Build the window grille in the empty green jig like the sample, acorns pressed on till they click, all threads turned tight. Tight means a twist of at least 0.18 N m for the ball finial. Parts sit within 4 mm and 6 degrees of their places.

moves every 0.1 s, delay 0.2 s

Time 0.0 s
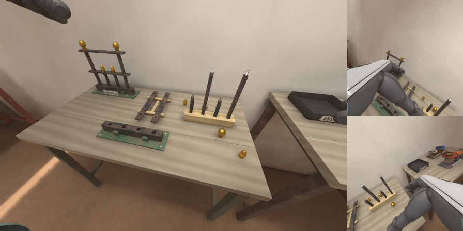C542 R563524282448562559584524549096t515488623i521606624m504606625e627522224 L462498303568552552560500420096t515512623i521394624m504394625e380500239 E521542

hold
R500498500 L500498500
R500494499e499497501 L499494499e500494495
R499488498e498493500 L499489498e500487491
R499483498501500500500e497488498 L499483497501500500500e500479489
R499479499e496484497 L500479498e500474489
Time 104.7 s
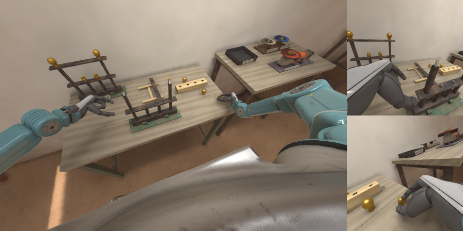C557 R582652388435555552563500578010t516529625i516563626m506543574e603566308 L429608331566571525536500407037t515489624i515417626m506456574e380568228 E479557

Rt501518494i502484494
Rm500500497
R500500500t501517495i503484495m500500497
Rm500500497
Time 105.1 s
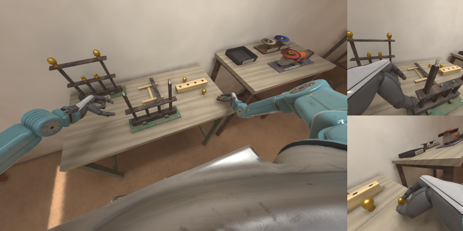C557 R582652388435555552563500578007t516530624i515562625m506544571e603566308 L429608331566571525536500407037t515489624i515417626m506456574e380568228 E479557

Rm500500497
R500499500
R500497500m500500497
R500493500500501500500
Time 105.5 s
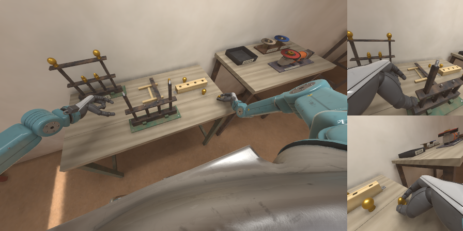C557 R582652388435556552563500578007t516531624i516562625m506544568e603566308 L429608331566571525536500407037t515489624i515417626m506456574e380568228 E479557

R500488499500503500500
R499487497500505500500i502484494m500500497
R498487495501509501500
R497491492501513501500
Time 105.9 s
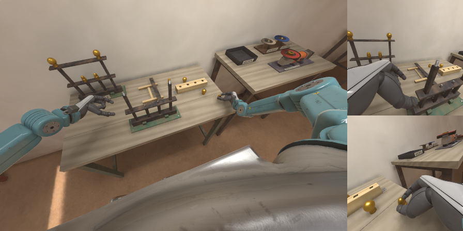C557 R582648387438556555566500575007t515531624i516562625m506544565e606562307 L429608331566571525536500407037t515489624i515417626m506456574e380568228 E479557

R497496490501517501500m500501499
R497499489500519500500
R496500489500519500500
R496500488500519500500
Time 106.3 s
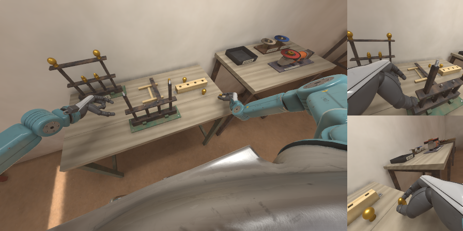C557 R581645384451554568581500558008t515530624i516562625m506545563e607561307 L429608331566571525536500407037t515489624i515417626m506456574e380568228 E479557

R496500487500519501500
R495500486500519500500
R495499485500520500500
R494499484500520500500
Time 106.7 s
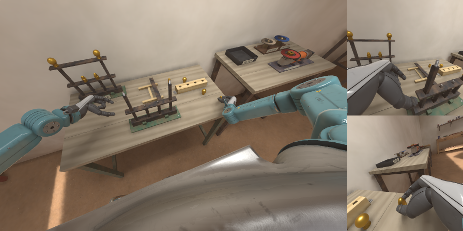C557 R580645379472554579594501533008t515530624i516562625m506545563e604564309 L429608331566571525536500407037t515489624i515417626m506456574e380568228 E479557

R494498484500519500500
R494498483499519500500
R493498483499520500500
R493498483499520500500
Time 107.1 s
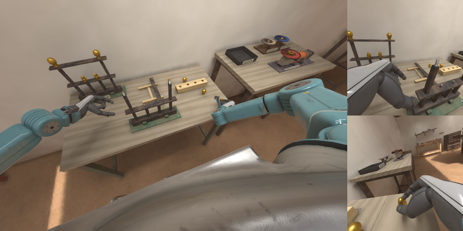C557 R579645372495555583600501506008t515530624i516562625m506545563e598568311 L429608331566571525536500407037t515489624i515417626m506456574e380568228 E479557

R493498483500519500500
R493498482500519500500e481508506
R492497481500519500500e481508505
R492497482500520500500
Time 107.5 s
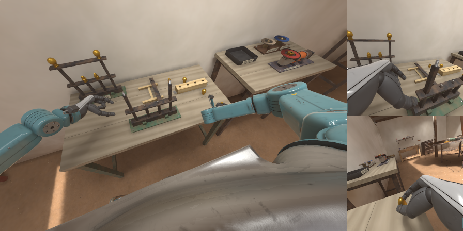C557 R577644364518556581597501477008t515530624i516562625m506545563e591572313 L429608331566571525536500407037t515489624i515417626m506456574e380568228 E479557

R492498481499520500500
R492497482499519501500t503517495
R491497482500519501500e485506503
R491497482500520501500e480497510
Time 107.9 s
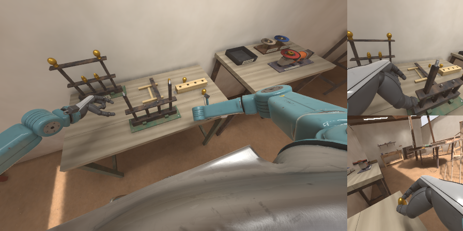C557 R574643356540557572587501451008t515530624i516562625m506545563e584576314 L429608331566571525536500407037t515489624i515417626m506456574e380568228 E479557

R491496482500520501500e478490514
R491495483500519501500e480489513
R491497482500519501500e482492510
R491497482500520501500e485494508
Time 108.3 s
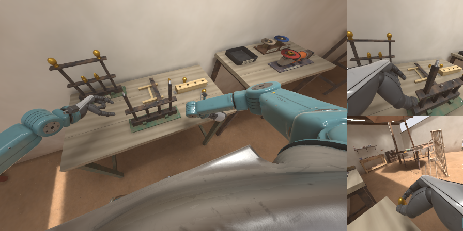C557 R571641347558557558570503428008t516530624i516562625m506545563e576573318 L429608331566571525536500407037t515489624i515417626m506456574e380568228 E479557

R490496483500520501500e487495506
R490496484500519501500e490496504
R490496485500519502500e492496504
R490496486500520502500e493494505
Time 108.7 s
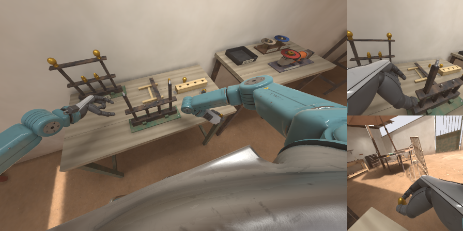C557 R568640339571558540547504412008t516530624i516561625m506545563e570571321 L429608331566571525536500407037t515489624i515417626m506456574e380568228 E479557

R489496486501520502500e493493505
R489496486501519502500e497496502
R489495486500519502500
R490495486500520501500
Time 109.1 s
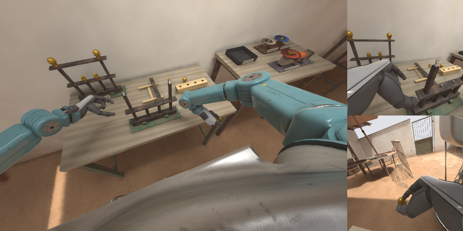C557 R563638332578560520520506402008t516530624i516561625m506545563e568569322 L429608331566571526536500407037t515489624i515417626m506456574e380568228 E479557

R489495488500520501500
R488495490500519501500
R487495491500519501500
R488495491499519501500
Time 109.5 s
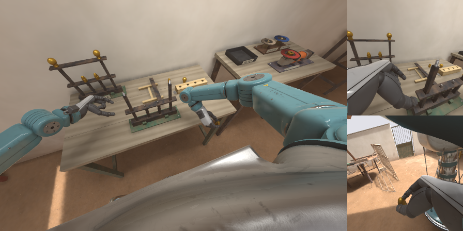C557 R559636326579561497492506401008t516530624i516561625m506545563e569570322 L429608331566571525536500407037t515489624i515417626m506456574e380568228 E479557

R488495491499520501500
R487495492500520500500
R486494493500519500500
R487494494499519500500e506498500
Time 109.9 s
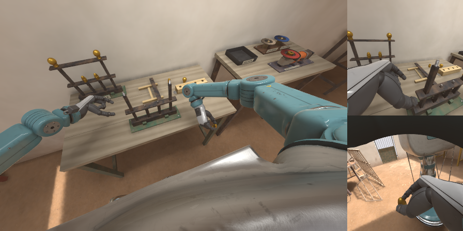C557 R553634322574562474464505407008t516530624i516561625m506545563e571571321 L429608331566571525536500407037t515489624i515417626m506456574e380568228 E479557

R487494495498519500500e506498500
R486494497498519500500
R486494497498520500500
R486493498498520500500
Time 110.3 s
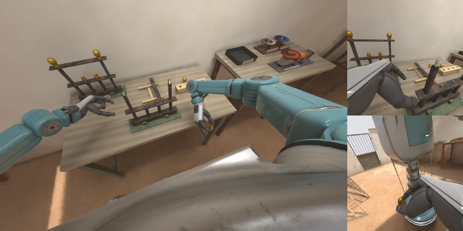C557 R547631319564561454440504420008t516530624i516561625m506545563e573570321 L429608331566571525536500407037t515489624i515417626m506456574e380568228 E479557

R486493498499519500500
R486493499499519500500
R486493500498520500500
R486493501498520501500
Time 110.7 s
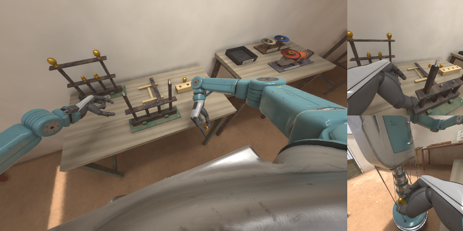C557 R540629317549560436420502440008t516530624i516561625m506545563e578570319 L429608331566571525536500407037t515489624i515417626m506456574e380568228 E479557

R486494501499519501500
R486494501499519500500e516496496
R485493502499519500500
R485493503499520500500
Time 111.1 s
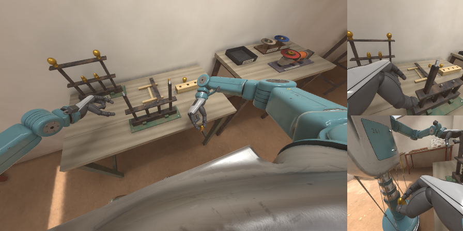C557 R533626317529558424406501465008t516530624i516561625m506545563e584570317 L429608331566571525536500407037t515489624i515417626m506456574e380568228 E479557

R486493503499520500500
R486493503499519500500
R485493504499519500500
R485493505499520500500
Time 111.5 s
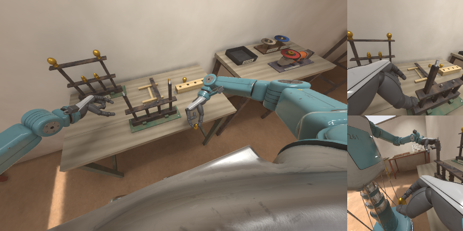C557 R526623318506557418400501493008t516530624i516561625m506545563e592569314 L429608331566571525536500407037t515489624i515417626m506456574e380568228 E479557

R485493505500520500500
R486493504500520500500
R486493505500519500500
R486493506500519500500e515492493
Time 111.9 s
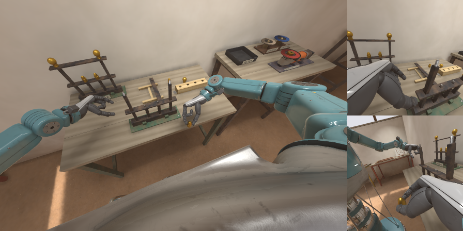C557 R519620320483557420402501522008t516530624i516561625m506545563e599567310 L429608331566571525536500407037t515489624i515417626m506456574e380568228 E479557

R485493506500520500500
R485493506500520500500
R486494506500519499500
R486494506500519499500
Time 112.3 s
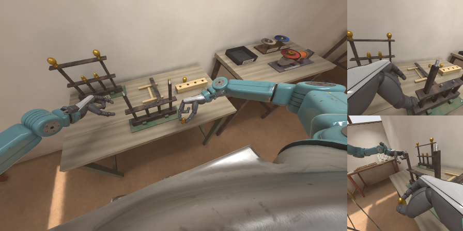C557 R512617323461557427412501548008t516530624i516561625m506545563e605564307 L429608331566571525536500407037t515489624i515417626m506456574e380568228 E479557

R486494506500520500500
R489495506500516500500
R494497503
hold
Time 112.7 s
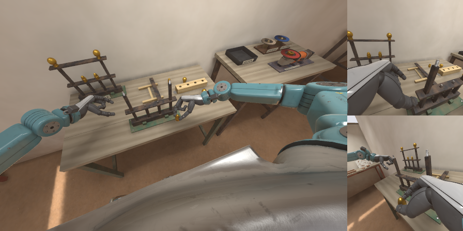C557 R506615326444557440428502569008t516530624i516561625m506545563e609562305 L429608331566571525536500407037t515489624i515417626m506456574e380568228 E479557

hold
hold
hold
Re501506495
Re501512492
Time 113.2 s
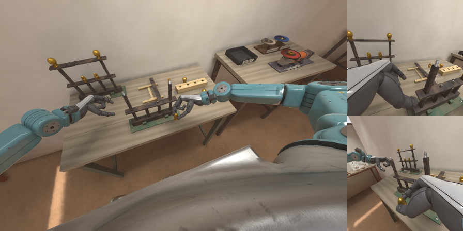C557 R505614326443557441429502570008t516530624i516561625m506545563e609562305 L429608331566571525536500407037t515489624i515417626m506456574e380568228 E479557

Re501514490
Re501514491
Re500515490
Re499516489
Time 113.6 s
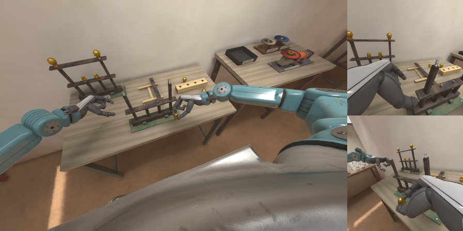C557 R505615326443557441429502570008t516530624i516561625m506545563e609567302 L429608331566571525536500407037t515489624i515417626m506456574e380568228 E479557

R497498502500506500500
R492497505500513500500
R489495506501517500500
R488495506501516500500t500517495e502493503
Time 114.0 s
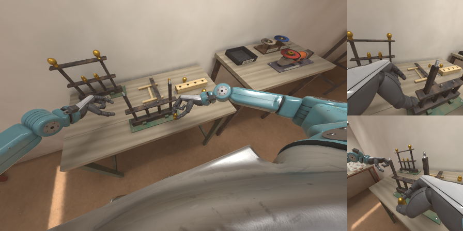C557 R504614327439557446435503576008t516530624i516561625m506545563e609570299 L429608331566571525536500407037t515489624i515417626m506456574e380568228 E479557

R489495505500515500500e500496503
R490496504499514500500
R490495505500514501500
R490496506500516500500
